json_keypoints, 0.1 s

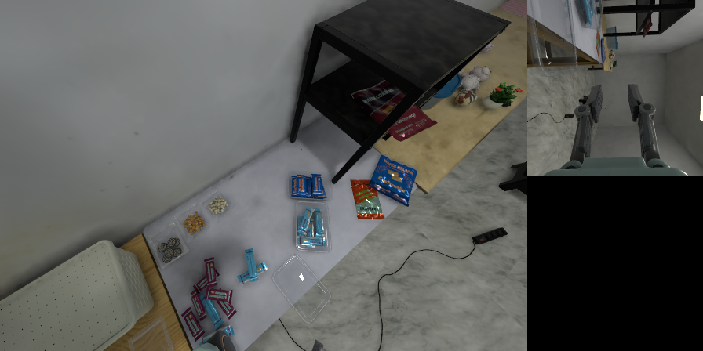R 222 -256 105, 92 40 0, 0 0 100, 36. Base. Camera 236 49 798, 25 34 -91, 81 -59 0
{"arm": {"points": [111.7, -303.9, 104.7, 221.7, -255.8, 77.4, 221.5, -255.8, 133.0]}, "base": [0.0, 0.0, 0.000]}

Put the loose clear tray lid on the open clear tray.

{"arm": {"points": [111.7, -303.9, 92.8, 221.7, -255.8, 65.4, 221.5, -255.7, 121.0]}, "base": [0.0, -0.1, 0.000]}
